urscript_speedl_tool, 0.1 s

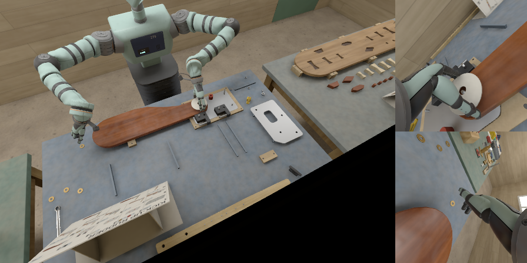R -544 746 458, 3 94 33, -90 17 -40, 0, tips 54 80 67, 20 67 88, 4 71 93. L -15 788 658, -5 100 -6, -41 3 91, 81, tips 13 10 103, 18 -87 105, 3 -87 105. Base. Camera 845, -2 85 52, 100 3 0

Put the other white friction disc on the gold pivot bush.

speedl(in_tool([0.000, 0.000, 0.000, 0.00, 0.00, 0.00]), a=5) # right
rq_move(255) # right
set_thumb([0.000, 0.000, 0.000]) # right
set_index([0.000, 0.000, 0.000]) # right
set_middle([0.000, 0.000, 0.000]) # right
speedl(in_tool([0.001, 0.003, 0.037, 0.00, 0.00, 0.00]), a=5) # left
rq_move(36) # left
set_thumb([0.000, 0.000, 0.000]) # left
set_index([0.000, 0.000, 0.000]) # left
set_middle([0.000, 0.000, 0.000]) # left
set_base([0.000, 0.000, 0.00])
